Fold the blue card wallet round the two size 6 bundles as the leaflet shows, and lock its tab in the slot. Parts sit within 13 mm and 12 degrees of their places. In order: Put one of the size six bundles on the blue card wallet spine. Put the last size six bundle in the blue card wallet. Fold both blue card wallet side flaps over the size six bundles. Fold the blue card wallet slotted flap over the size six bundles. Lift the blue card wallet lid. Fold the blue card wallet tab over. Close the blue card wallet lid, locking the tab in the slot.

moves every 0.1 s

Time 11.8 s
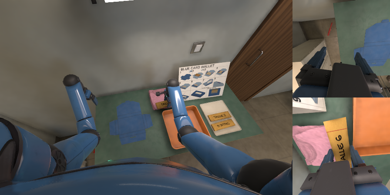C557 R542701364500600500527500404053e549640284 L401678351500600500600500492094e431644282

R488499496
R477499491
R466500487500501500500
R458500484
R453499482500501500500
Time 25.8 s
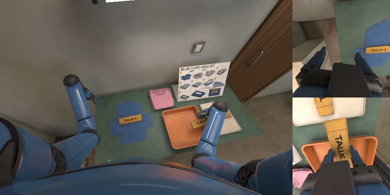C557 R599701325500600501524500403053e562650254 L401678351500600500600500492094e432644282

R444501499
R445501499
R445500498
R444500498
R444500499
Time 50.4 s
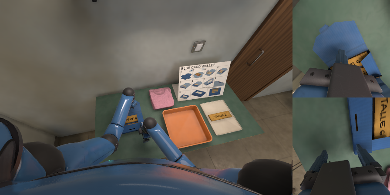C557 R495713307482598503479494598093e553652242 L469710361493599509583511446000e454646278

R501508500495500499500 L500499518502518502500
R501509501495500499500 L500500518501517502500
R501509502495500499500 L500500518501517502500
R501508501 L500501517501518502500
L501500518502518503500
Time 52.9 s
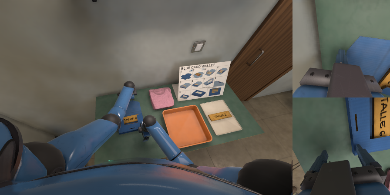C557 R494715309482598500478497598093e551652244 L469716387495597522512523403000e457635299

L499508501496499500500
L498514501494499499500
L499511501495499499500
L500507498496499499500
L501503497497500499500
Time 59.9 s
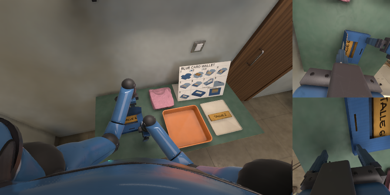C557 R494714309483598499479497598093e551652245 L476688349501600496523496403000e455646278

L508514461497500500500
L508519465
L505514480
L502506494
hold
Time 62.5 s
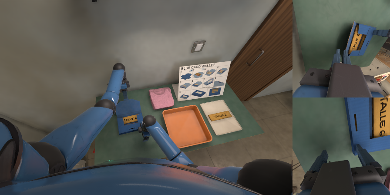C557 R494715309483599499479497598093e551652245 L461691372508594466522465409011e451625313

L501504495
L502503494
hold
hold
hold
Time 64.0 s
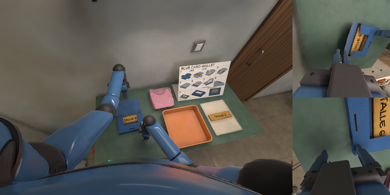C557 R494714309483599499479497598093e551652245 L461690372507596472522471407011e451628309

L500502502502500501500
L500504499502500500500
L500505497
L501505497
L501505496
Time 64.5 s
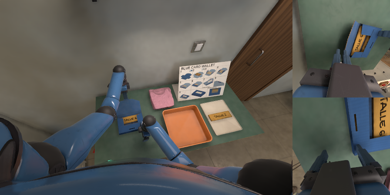C557 R494715309483599499479497598093e551652245 L461691372506597475523475406011e451630307

L502505493499500500500
L502504491
hold
hold
L500501500
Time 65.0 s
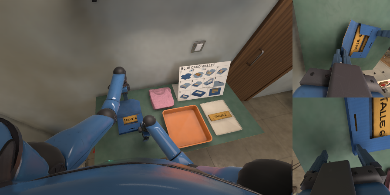C557 R494715309483599499479497598093e551652245 L461692369506597475523474406011e451632305

hold
L500501499
L502501495498500500500
L503500490496500499500
L503500488494500498500
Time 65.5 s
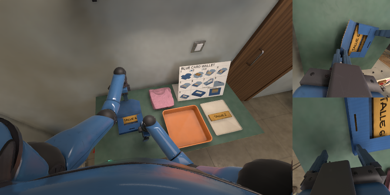C557 R494715309483599499479497598093e551652245 L462692366507596472522471407011e452633304

L503502488493500498500
L503503488493500499500
L503505487493500499500
L503507488496500498500
L503508490499499498500
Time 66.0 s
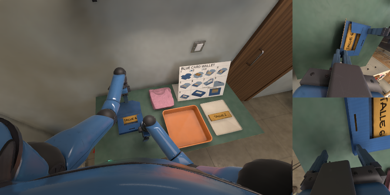C557 R494715309483599499479497598093e551652245 L463691362509593464522463410012e451633304

L502508493
hold
hold
hold
hold
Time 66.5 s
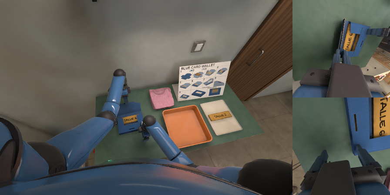C557 R494715309483599499479497598093e551652245 L464692360510593464522463410011e451634302

hold
L500499499506500501500
L500494498513500502500
L501490496514500502500
L501489495512500503500
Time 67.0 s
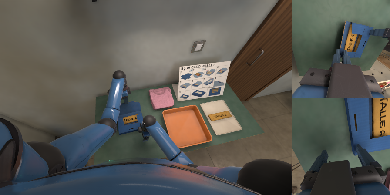C557 R494714309483598499479497598093e551652245 L464689359508597478523477405011e451640293

L501488496511500503500
L501488498509500503500
L500489500507500502500
L500492501505500502500
L500495501503500501500
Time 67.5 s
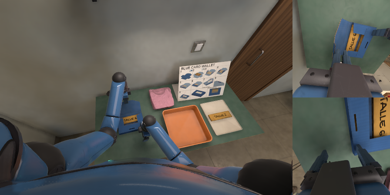C557 R494715309483599499479497598093e551652245 L464683357503600494524493403011e452644285

L500499501
hold
hold
L499502505498500499500
L498504510496500498500
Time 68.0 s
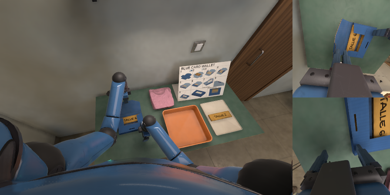C557 R494715309483599499479497598093e551652245 L464683358503600494523493403011e452644285

L497505515493500497500
L496506517490500497500
L496507517487500497500
L496508515485500497500
L497508508484500497500
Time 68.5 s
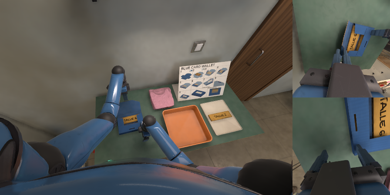C557 R494715309483599499479497598093e551652245 L462687366509596473522472407011e451634303

L499507501484501498500
L500505499490501499500
L500502500
hold
L500500500
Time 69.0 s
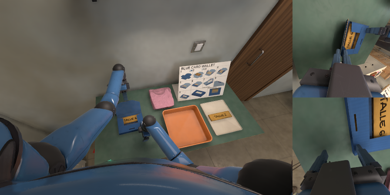C557 R494715309483599499479497598093e551652245 L462689366510590459521457412011e451626311

hold
hold
L500502501
L500503501
L500504500499500500500
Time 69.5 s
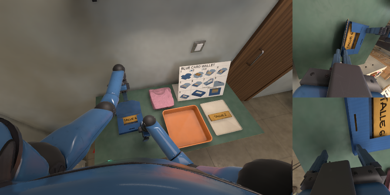C557 R494715309483599499479497598093e551652245 L462689366510591459521457412011e451626311

L500505499498500500500
L501505497498500500500
L502505496498500500500
L502505494497500499500
L502506494
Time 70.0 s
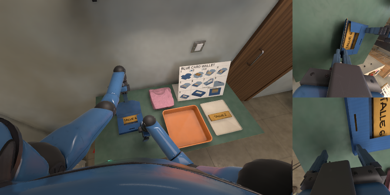C557 R494715309483599499479497598093e551652245 L463691364511589455521454414011e451626312

L502506493
L502506494499500500500
L501504496
hold
hold
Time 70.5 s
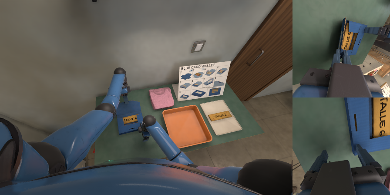C557 R494715309483599499479497598093e551652245 L463693361511588454521453414012e451628310

hold
L500503500502500500500
L500505499504500501500
L500506499504500501500
L500505499504500501500
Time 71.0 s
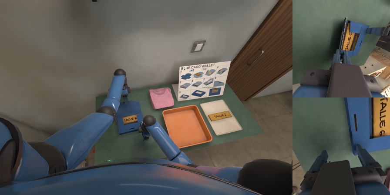C557 R494715309483599499479497598093e551652245 L463694361510590458521457412011e451630307

hold
L500502500
hold
hold
L500500501500500500494
hold
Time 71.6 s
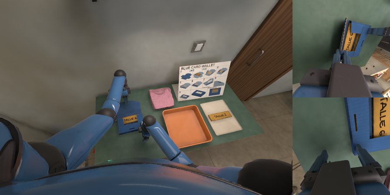C557 R494715309483599499479497598093e551652245 L463695360510591460521459411011e451632305

hold
L500501501
hold
hold
L500501501500500500519
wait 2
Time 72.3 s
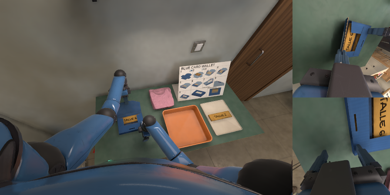C557 R494715309483599499479497598093e551652245 L463695360510591460522459411003e451632305

hold
hold
hold
hold
hold
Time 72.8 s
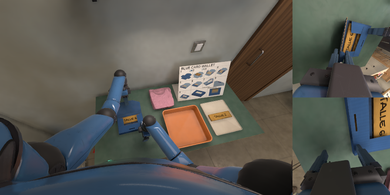C557 R494715309483598499479497598093e551652245 L463695360510591460522459411022e451632305

hold
hold
L500497502
L499491505501500500500
L498486508506500501500
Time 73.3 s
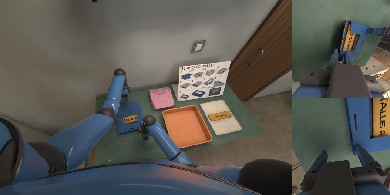C557 R494715309483598499479497598093e551652245 L463693362509592462522461411022e451632305

L498484510511499501500
L497487514511499501500
L494493522505500502500
L494506522503501503500
L497520514505501503500
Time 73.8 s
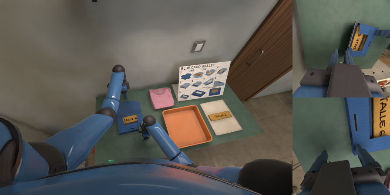C557 R494715309483598499479497598093e551652245 L461690370506597475523475406022e451631305

L501520497508500502500
L506506478510500502500
L508499466510500502500
L509504462508500502500
L508514466506500502500
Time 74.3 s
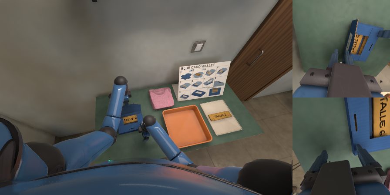C557 R494715309483598500479497598094e551652245 L464694357502600492524492403022e452644286

L503523476504500501500
L499530484502500501500
L497529490502500501500
L497524492505500501500
L499519493508500502500
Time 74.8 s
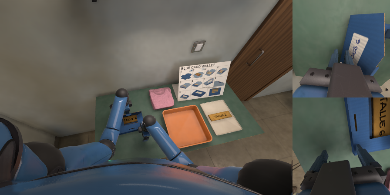C557 R494715309483598499479497598093e551652245 L463708349500600500524500403022e451649271

L501515493510500503500
L502511492512500503500
L502508492513500503500
L502506493511500503500
L501504496508500502500
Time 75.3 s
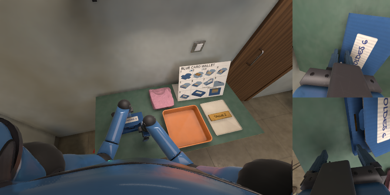C557 R494715309483598500479497598094e551652245 L464711345495598519523520405022e449652257

L500503500505500501500
L499503502503501501500
L499503502
L500502502500500500500
hold
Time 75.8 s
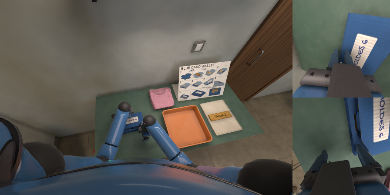C557 R494715309483598499479497598093e551652245 L464712345494597525523525406022e448652254

hold
L500502501
hold
L500503501
L500504501
L500506500
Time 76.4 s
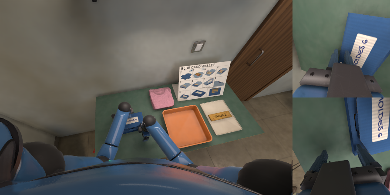C557 R494715309483598499479497598093e551652245 L464712345494597525523525406022e448652254

L500506500
L500505500
L500506499
hold
hold
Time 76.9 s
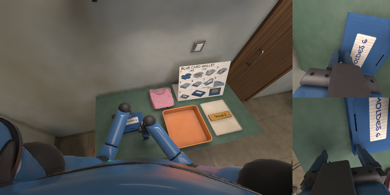C557 R494715309483598499479497598093e551652245 L464713345494597525523526406021e448652253

R502505497 L500500500
R502501497 L500493499
R502491497 L500484500
R501481497 L501478501
R500483498 L501484500
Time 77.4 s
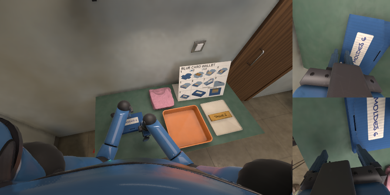C558 R495709308483599497479499598093e551652244 L465706344494597525523525406022e448652252

hold
L500499500
hold
R501499501 L499499500500500500540
R506493501 L494493499500500500540
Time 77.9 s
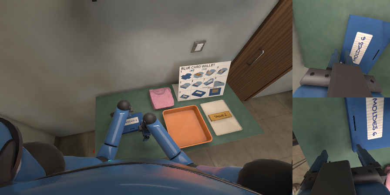C557 R495709308483599496479500598093e551652245 L465705344494597525523525406022e448652252

R511486502 L489486497500500500540
R517478504 L483478495500500500540
R521473505 L478474494500500500540
R519476505 L480477495500500500539
R514483504 L486483496
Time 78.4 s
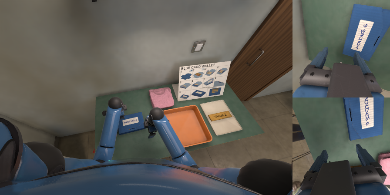C557 R504697310483598496479500598093e552652243 L455694342494597525523525406084e447652250

R508492502 L493491498
hold
R500500500
hold
L500500500
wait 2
R500499499
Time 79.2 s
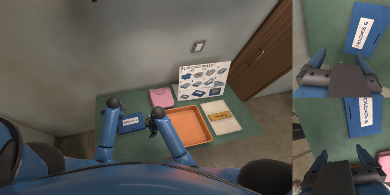C557 R506695310483599496479500598093e552652243 L454692341494597525523525406094e447652249

hold
L500499499
hold
hold
hold
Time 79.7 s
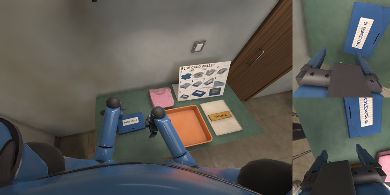C557 R506695310483599496479500598093e552652243 L454692341494597525523525406094e447652249

hold
hold
hold
L500500500
hold
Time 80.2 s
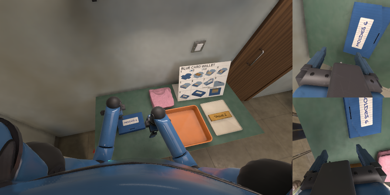C557 R506695310483599496479500598093e552652243 L454692341494597525523525406094e447652249

done
